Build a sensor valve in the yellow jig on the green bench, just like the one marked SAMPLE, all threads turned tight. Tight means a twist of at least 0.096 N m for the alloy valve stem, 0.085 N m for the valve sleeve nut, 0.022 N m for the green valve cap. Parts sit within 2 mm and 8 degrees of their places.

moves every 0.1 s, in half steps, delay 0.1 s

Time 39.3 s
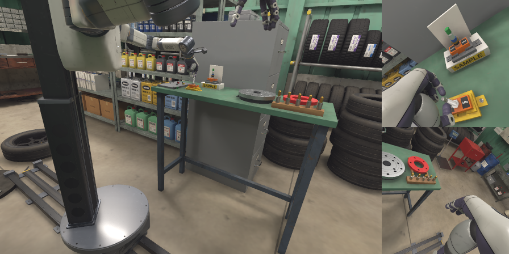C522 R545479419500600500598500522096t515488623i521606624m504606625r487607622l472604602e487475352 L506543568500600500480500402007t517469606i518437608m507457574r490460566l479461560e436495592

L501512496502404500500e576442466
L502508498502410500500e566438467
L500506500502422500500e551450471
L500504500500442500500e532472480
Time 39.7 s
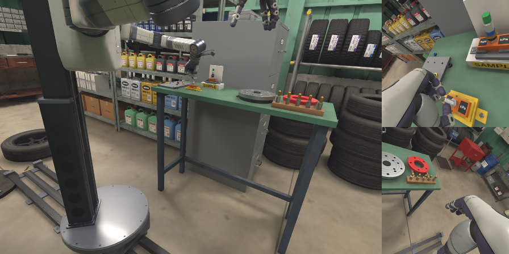C522 R545479419500600500598500522096t515488623i521606624m504606625r487607622l472604602e487475352 L506545567500600501539501408007t517469606i518437608m507457574r490460566l479461560e448485586

L500504500500470500500
hold
hold
hold
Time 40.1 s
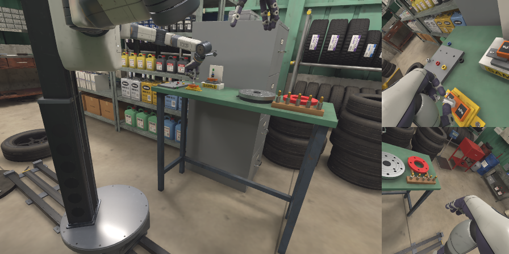C522 R545479419500600500598500522096t515488623i521606624m504606625r487607622l472604602e487475352 L506546567500600501556501417007t517469606i518437608m507457574r490460566l479461560e451484585

Lt500495500i500505500e502488500
L502498498
Le504486497
L502500500t500498500i500505500e504488497
Le504486497
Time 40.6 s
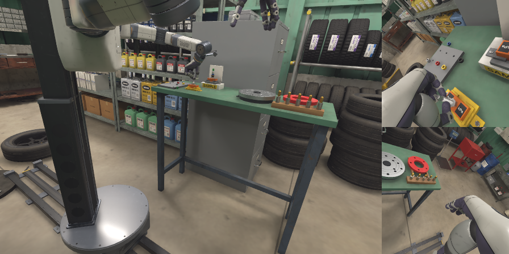C522 R545479419500600500598500522096t515488623i521606624m504606625r487607622l472604602e487475352 L507546567500600501556501417001t517465606i518441608m507457574r490460566l479461560e451482584

L500502500500502500500t500503500i500501500
L500500500500514500500t500500499i500501499l500500499e497484504
L500502500500534500500t501497497i501503497m500500497r500500497l500500498
L500500502498568500500t501495498i501505497l501500497
